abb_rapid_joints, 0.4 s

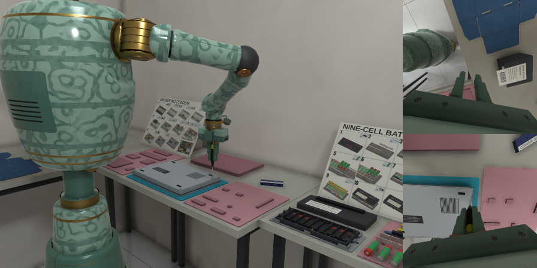R joints 79 57 -116 102 90 -65 -105, 388 -317 117, 1 0 -100, -7 -100 0, 12. L joints 42 90 -71 131 90 -79 18, 264 387 199, 1 0 -100, 76 65 1, 22. Torso joints 468. Base. Camera -789 -831 506, 88 42 -22, 43 -90 1
T_ROB_R: MoveAbsJ [79.3,56.6,-115.9,102.2,89.8,-65.2,-105.3], vmax, fine, tool0;
T_ROB_R: g_MoveTo 12.1;
T_ROB_L: MoveAbsJ [42.0,89.5,-71.3,130.7,89.7,-78.6,18.2], vmax, fine, tool0;
T_ROB_L: g_MoveTo 22.2;
Set_torso [467.6];
Set_base [0.0,0.0,0.0];

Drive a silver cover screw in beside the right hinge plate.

T_ROB_R: MoveAbsJ [77.9,56.5,-114.3,101.7,89.8,-65.8,-147.0], vmax, fine, tool0;
T_ROB_R: g_MoveTo 0.4;
Set_base [-0.2,0.1,0.0];
